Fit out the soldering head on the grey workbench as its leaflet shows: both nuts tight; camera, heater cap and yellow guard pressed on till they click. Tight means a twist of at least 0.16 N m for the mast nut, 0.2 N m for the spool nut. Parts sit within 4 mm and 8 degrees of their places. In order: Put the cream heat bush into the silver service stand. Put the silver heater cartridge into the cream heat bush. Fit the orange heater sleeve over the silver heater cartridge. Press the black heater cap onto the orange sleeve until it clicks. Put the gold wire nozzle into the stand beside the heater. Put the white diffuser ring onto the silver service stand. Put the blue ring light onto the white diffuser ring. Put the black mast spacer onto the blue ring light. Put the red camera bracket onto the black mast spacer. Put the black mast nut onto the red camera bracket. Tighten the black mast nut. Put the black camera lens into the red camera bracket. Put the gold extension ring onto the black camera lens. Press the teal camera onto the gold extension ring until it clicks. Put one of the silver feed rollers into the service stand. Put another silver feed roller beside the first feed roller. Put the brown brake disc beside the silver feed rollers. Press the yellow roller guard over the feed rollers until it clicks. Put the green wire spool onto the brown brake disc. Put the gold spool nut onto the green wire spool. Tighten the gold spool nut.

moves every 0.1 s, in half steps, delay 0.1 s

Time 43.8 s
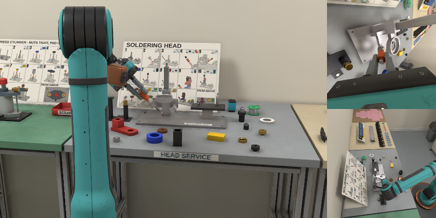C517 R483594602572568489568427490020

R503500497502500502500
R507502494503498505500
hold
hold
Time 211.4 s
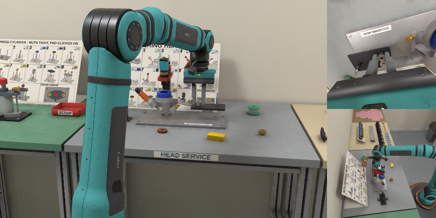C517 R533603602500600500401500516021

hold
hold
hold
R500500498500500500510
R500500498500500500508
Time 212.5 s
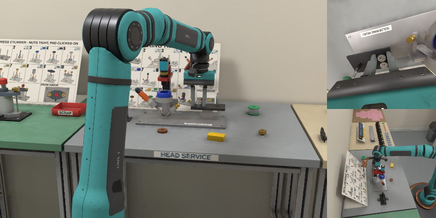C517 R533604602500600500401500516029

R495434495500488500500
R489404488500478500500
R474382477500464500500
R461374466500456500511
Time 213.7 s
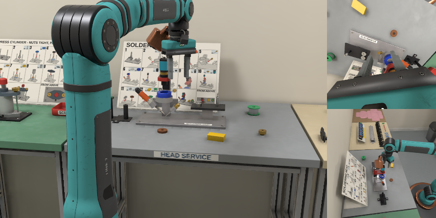C517 R511575582501600500412501452050

R437598438498448502500
R446614451500450502500
R461616464500458502500
R472608476500466500500
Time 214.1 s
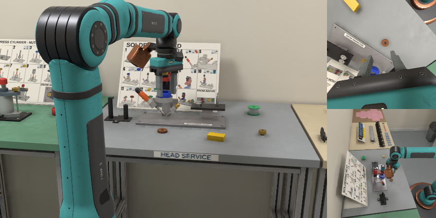C517 R502589575500600500426500433050

R484584485
R492558492500488500500
R497532497
hold
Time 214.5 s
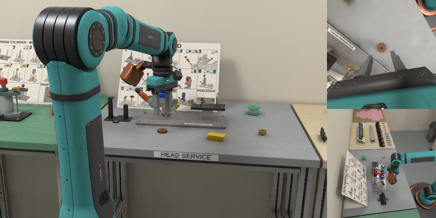C517 R500603573500600500435500424050

hold
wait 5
R500508498
R500520498
R500542500
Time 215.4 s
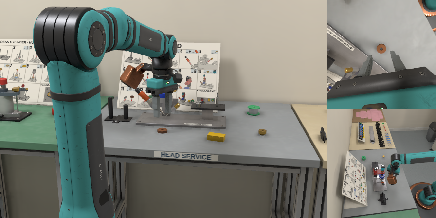C517 R500604573500600500435500424050

R500560500
R498568500
R498562498
R498548498
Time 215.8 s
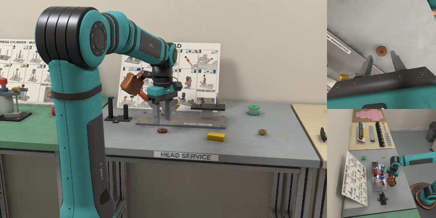C517 R500613573500600500435500424050

R500532498
R500518498
hold
hold
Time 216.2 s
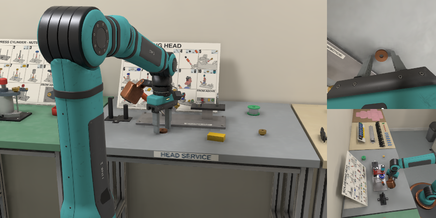C517 R500618573500600500435500424050

R500498498500502500460
R500498498500502500460
R500498498500500500460
R500498498500500500490
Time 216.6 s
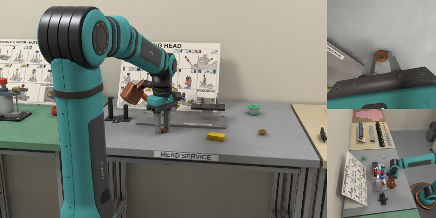C517 R500619573500600500435500424035

R500498498500500500490
R500498498500500500490
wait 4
R500484500
R502468500500496500500
R513436501500490500500
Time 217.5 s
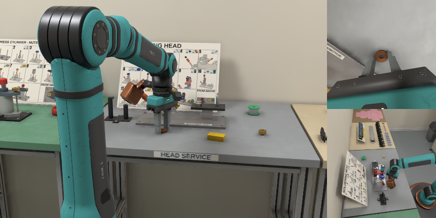C517 R500617573500600500435500424035

R527408502500484500500
R548386505500478500500
R566374510500474500500
R581372514500470500500
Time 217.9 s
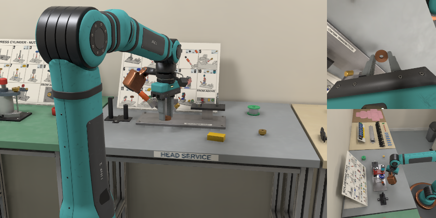C517 R505602574500600500443500418035

R592376518500470500500
R600382527500470500500
R606390533500470498500
R613402546500470498500
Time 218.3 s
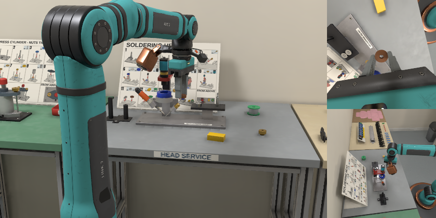C517 R518586577499600500455500410035

R617416556500472498500
R617440572500476498500
R613466583500480498500
R603506592500484498500
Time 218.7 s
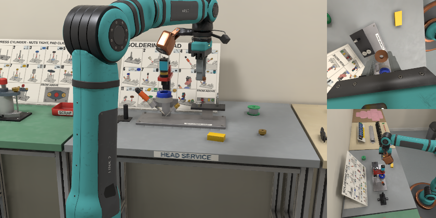C517 R538573587499600500470500405035

R589542595500488498500
R565570580
R544582560
R524572534
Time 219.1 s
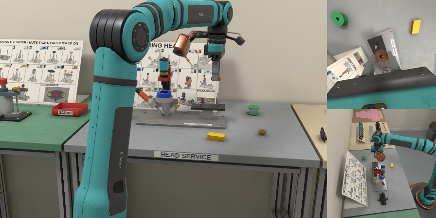C517 R550581601500600499475499403035

R509554514
hold
R500512500
hold
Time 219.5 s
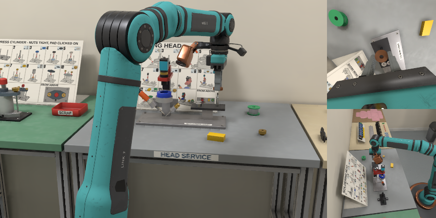C517 R551588603500600500475500403035

hold
hold
R498498498
hold
hold
R498498498
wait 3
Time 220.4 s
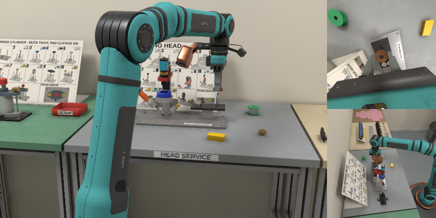C517 R551588603500600500475500403035

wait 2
R500502498
R500508498
R500520498
R500530498
R498532498
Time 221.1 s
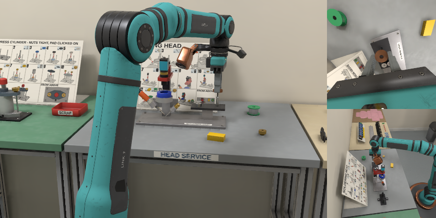C517 R551591603500600500475500403035

R498532498
R498534498
R500538498
R500542498
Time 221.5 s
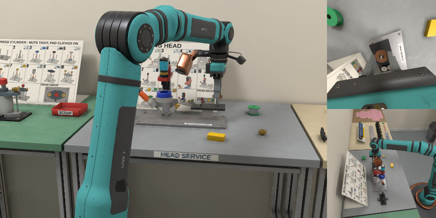C517 R551596603500600500475500403035

R500544498
R500538498
R500526498
R500514498
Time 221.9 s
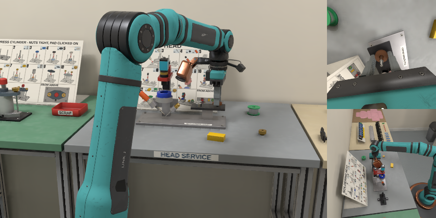C517 R551603603500600500475500403035

hold
hold
R498500498500498500510
R498500498500498500508
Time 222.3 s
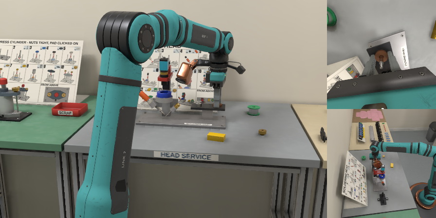C517 R551604603500600500475500403043

hold
hold
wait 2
R500484500
R500468500
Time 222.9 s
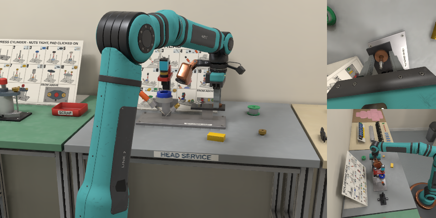C517 R551604603500600500476500403043

R500436498
R499412496
R497396488500502500500
R495398477500504500503
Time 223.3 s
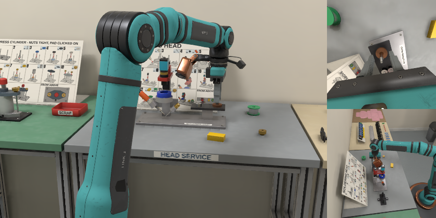C517 R551595603500600500476500403043

R492412446
R488432412500506500500
R483464381500508500500
R481494361500510500500
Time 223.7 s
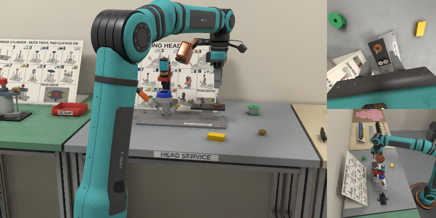C517 R550583597500600500474500403046

R479524353500510500500
R479544353500510500500
R480562359500510500500
R481574369498510500500
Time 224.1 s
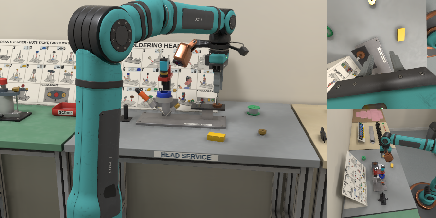C517 R547585573500600501469501405046

R484582393498508500500
R488584419498506500500
R493570450
R496552472
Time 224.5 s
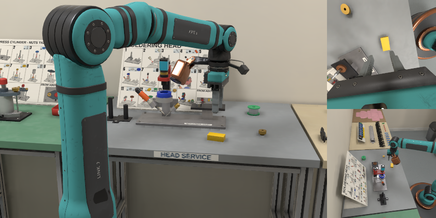C517 R545596557500600500465500406046

R497530488
hold
R497504497
hold
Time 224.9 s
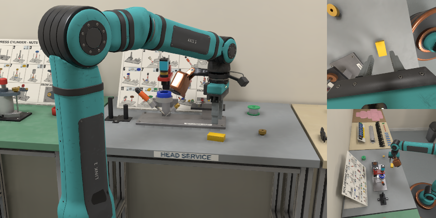C517 R544604554500600500464500407046

hold
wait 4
R500508500
R500520500500502500500
R500540500
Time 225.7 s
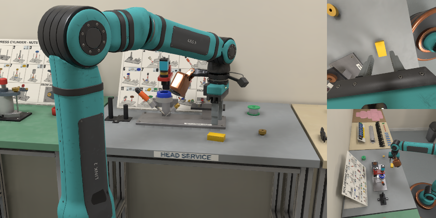C517 R544605554500600500464500407046

R500556500502502498500
R500562500
R500558498
R500544498
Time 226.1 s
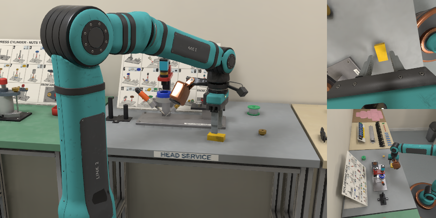C517 R545614554501600500463500407046

R498530498
R498516498500500500500
hold
hold
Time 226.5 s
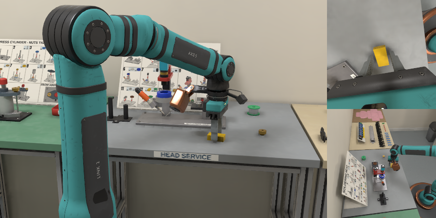C517 R545618554500600500463500407046

R500498498500500500460
R500498498500500500460
R500498500500500500469
hold
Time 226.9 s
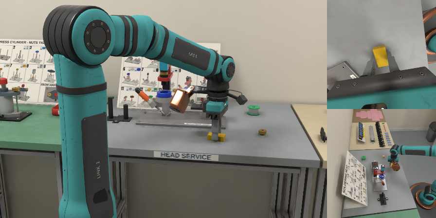C517 R545618554500600500463500407030

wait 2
R498486498500502500500
R498470498500506500500
R497442505500516500500
R497418513500530500500
